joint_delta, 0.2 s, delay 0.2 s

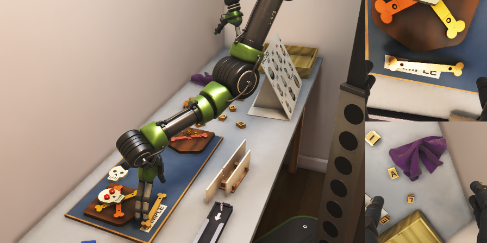R joints -7 51 37 0 -111 1, 737 -133 239, 31 4 -95, 94 12 31, 126, tips 0 -75 146, 12 74 147, -12 74 147. L joints 88 23 56 25 -110 41, 140 673 64, 0 0 -100, 60 -80 0, 126, tips 0 85 140, 12 -83 141, -12 -83 141. Torso joints 803. Base. Camera -636 1065 815, 72 -48 -50, -57 -82 -4

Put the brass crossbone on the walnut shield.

R500500500500500500500 L500502494498506498500t500500500i500500500m500500500 B500500500
